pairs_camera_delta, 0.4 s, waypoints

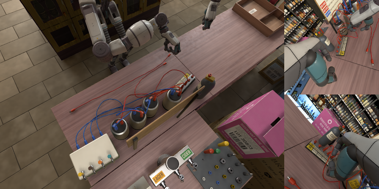R 218 -311 1209, -2 69 73, 77 47 -42, 11, tips 24 36 134, 26 80 135, 9 54 93. L 457 -506 1188, -4 41 91, 11 -91 41, 11, tips 24 -36 133, 26 -80 135, 9 -55 93. Base. Camera 1184, 4 -40 -91

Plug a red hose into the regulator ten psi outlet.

R: position x=-47 y=+3 z=+71 rotation rx=+22.6 ry=+11.4 rz=+9.2 thumb thumb_x=+0 thumb_y=+0 thumb_z=+0 index index_x=+0 index_y=+0 index_z=+0 middle middle_x=-1 middle_y=+1 middle_z=+0 | L: position x=+0 y=+0 z=+0 grip=-1 thumb thumb_x=+0 thumb_y=+0 thumb_z=+0 index index_x=+0 index_y=+0 index_z=+0 middle middle_x=-1 middle_y=+0 middle_z=-1 | base forward=+0 left=+0 turn_left=+0.0
